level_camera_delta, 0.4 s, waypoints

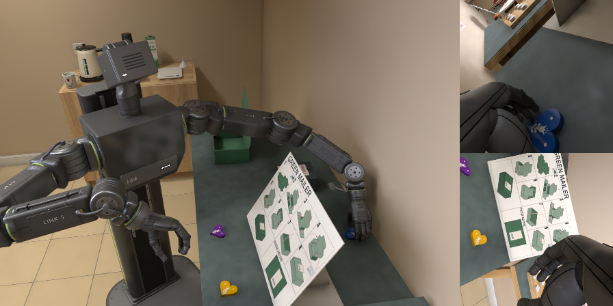R -152 633 580, 23 90 -37, 84 1 55, 30, tips 13 18 104, 17 60 105, 3 60 105, -10 61 102, -23 62 92. L 396 885 892, 0 100 0, -9 0 100, 65, tips 13 -1 105, 18 -78 105, 3 -78 105, -11 -78 102, -23 -79 90. Base. Camera 1662, -2 53 85, 100 3 0

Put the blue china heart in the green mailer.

R500500500500500500501t500500501i500500500m500500500r500500500l500500500 L500506500500500500498t500498500i500503500m500502500r500503500l500502501
